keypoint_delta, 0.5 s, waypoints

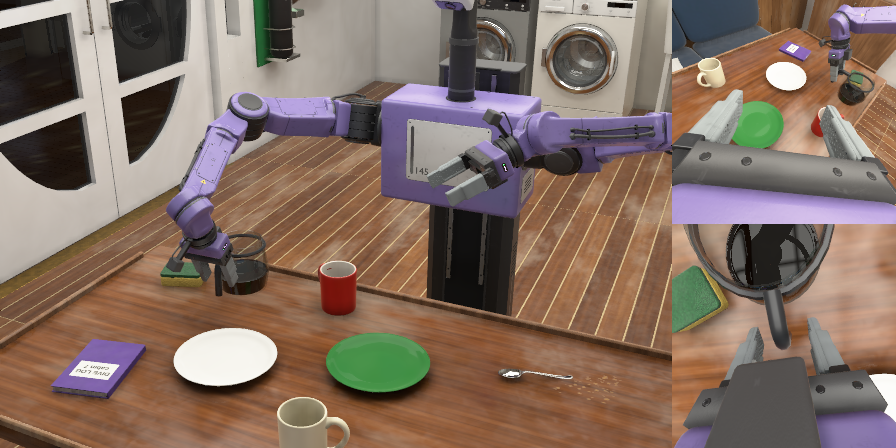R -267 824 1555, 16 92 36, 92 0 -40, 56. L 194 566 1409, -88 42 -23, -23 4 97, 94. Camera 897, -1 41 91, 100 2 0

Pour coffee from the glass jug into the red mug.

R506530512499501499499501499 L500500500
